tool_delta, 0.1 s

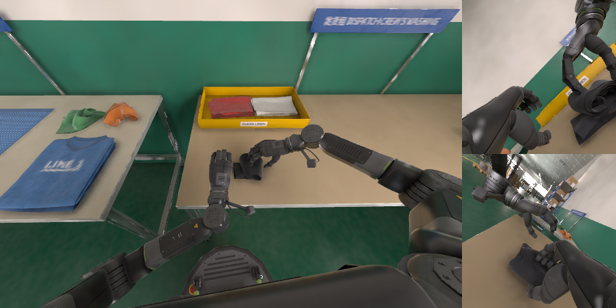R 120 523 369, -34 94 1, -94 -34 2, 51, tips 15 14 124, 21 80 125, 4 80 125, -13 80 121, -28 82 110. L -21 494 355, -6 55 83, -14 82 -56, 50, tips 15 -14 124, 21 -79 125, 4 -79 125, -13 -80 122, -27 -82 110. Base. Head -8 48. Camera 559, 0 78 63, 100 -1 0

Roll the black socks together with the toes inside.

R500499505500500500500t500499501i500500500m500500500r500500500l500500500 L500500500500500500499t500501500r500499500l500500500 B500500500
